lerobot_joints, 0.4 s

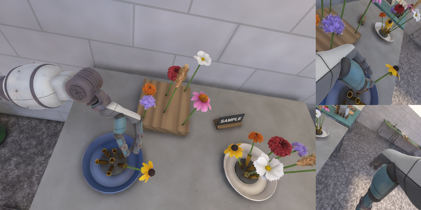R joints 99 22 -68 104 54 -102 71, 692 68 1269, 0 0 -100, 100 0 0, 119, tips 21 -14 152, 30 130 154, 6 130 155. L joints 17 40 19 96 59 -66 65, 681 545 978, 44 -73 -53, -62 -67 40, 11, tips 22 -40 153, 30 -70 155, 6 -72 154. Torso joints 540. Base. Camera 744 377 1567, -5 53 -85, 94 31 14
{"right_j1.pos": 98.9, "right_j2.pos": 21.6, "right_j3.pos": -67.6, "right_j4.pos": 104.5, "right_j5.pos": 53.7, "right_j6.pos": -102.3, "right_j7.pos": 71.2, "right_grip.pos": 100, "right_thumb_x.pos": 21.3, "right_thumb_y.pos": -13.5, "right_thumb_z.pos": 151.9, "right_index_x.pos": 30.0, "right_index_y.pos": 129.6, "right_index_z.pos": 153.6, "right_middle_x.pos": 5.7, "right_middle_y.pos": 130.2, "right_middle_z.pos": 154.5, "left_j1.pos": 17.0, "left_j2.pos": 40.3, "left_j3.pos": 18.8, "left_j4.pos": 96.1, "left_j5.pos": 58.9, "left_j6.pos": -66.0, "left_j7.pos": 65.2, "left_grip.pos": 9, "left_thumb_x.pos": 21.8, "left_thumb_y.pos": -39.6, "left_thumb_z.pos": 153.4, "left_index_x.pos": 30.1, "left_index_y.pos": -70.4, "left_index_z.pos": 154.6, "left_middle_x.pos": 5.8, "left_middle_y.pos": -72.0, "left_middle_z.pos": 154.0, "t1.pos": 540.4, "forward.pos": 0.0, "left.pos": 0.0, "turn_left.pos": 0.0}

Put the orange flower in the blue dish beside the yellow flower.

{"right_j1.pos": 98.9, "right_j2.pos": 21.5, "right_j3.pos": -67.6, "right_j4.pos": 104.4, "right_j5.pos": 53.7, "right_j6.pos": -102.3, "right_j7.pos": 71.1, "right_grip.pos": 100, "right_thumb_x.pos": 21.2, "right_thumb_y.pos": -13.5, "right_thumb_z.pos": 151.9, "right_index_x.pos": 30.0, "right_index_y.pos": 129.5, "right_index_z.pos": 153.6, "right_middle_x.pos": 5.7, "right_middle_y.pos": 130.2, "right_middle_z.pos": 154.5, "left_j1.pos": 3.4, "left_j2.pos": 33.4, "left_j3.pos": 31.9, "left_j4.pos": 104.4, "left_j5.pos": 49.6, "left_j6.pos": -54.0, "left_j7.pos": 67.3, "left_grip.pos": 31, "left_thumb_x.pos": 21.8, "left_thumb_y.pos": -28.6, "left_thumb_z.pos": 153.4, "left_index_x.pos": 30.1, "left_index_y.pos": -85.7, "left_index_z.pos": 154.6, "left_middle_x.pos": 5.8, "left_middle_y.pos": -86.1, "left_middle_z.pos": 155.0, "t1.pos": 540.3, "forward.pos": -0.1, "left.pos": 0.2, "turn_left.pos": 0.0}
